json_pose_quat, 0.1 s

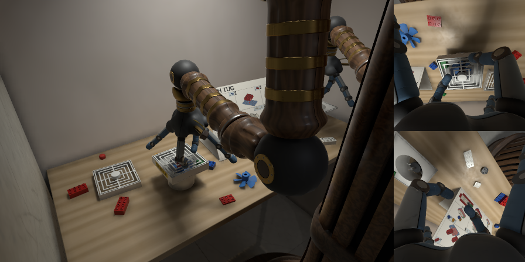R 390 -440 969, 0 0 -100, 0 100 0, 42, tips 0 -31 163, 146 0 157, 0 31 163, -146 0 157. L 389 216 912, -1 -1 -100, -64 77 -1, 65, tips 0 42 175, 146 0 157, 0 -43 175, -146 0 157. Base. Camera -222 566 1432, 73 -45 -51, -54 -84 -2
{"right": {"position": [0.390, -0.440, 0.969], "rotation": [0.001, 0.000, -1.000, 0.000], "gripper": 0.042, "thumb": [0.000, -0.031, 0.163], "index": [0.146, 0.000, 0.157], "middle": [0.000, 0.031, 0.163], "ring": [-0.146, 0.000, 0.157]}, "left": {"position": [0.389, 0.216, 0.912], "rotation": [0.005, 0.340, -0.940, 0.005], "gripper": 0.065, "thumb": [0.000, 0.042, 0.175], "index": [0.146, 0.000, 0.157], "middle": [0.000, -0.043, 0.175], "ring": [-0.146, 0.000, 0.157]}, "base": [0.000, 0.000, 0.000]}

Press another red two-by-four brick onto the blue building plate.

{"right": {"index": [0.146, 0.000, 0.158], "ring": [-0.146, 0.000, 0.158]}, "left": {"position": [0.404, 0.277, 0.912], "rotation": [-0.003, 0.369, -0.930, -0.001], "gripper": 0.066, "thumb": [0.000, 0.043, 0.175], "index": [0.145, 0.000, 0.157]}}
